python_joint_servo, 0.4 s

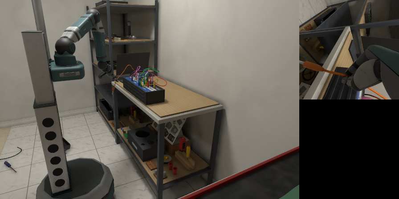R joints -41 51 125 -48 -51, 460 321 883, 61 -9 -79, 19 98 3, 0, tips 13 41 123, 17 49 125, 6 45 63. Torso joints 734. Base. Camera -4 -1337 1339, 40 85 -35, 90 -43 0
arm.servo_j([-0.710, 0.882, 2.190, -0.845, -0.894])
arm.gripper.move(0.000)
arm.move_thumb(0.013, 0.041, 0.123)
arm.move_index(0.017, 0.049, 0.125)
arm.move_middle(0.006, 0.045, 0.063)
torso.move(0.734)
base.move(0.000, 0.000, 0.000)

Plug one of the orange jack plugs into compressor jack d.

arm.servo_j([-0.701, 1.082, 2.058, -0.922, -0.913])
arm.move_thumb(0.016, 0.050, 0.120)
arm.move_index(0.018, 0.042, 0.122)
arm.move_middle(0.007, 0.045, 0.063)
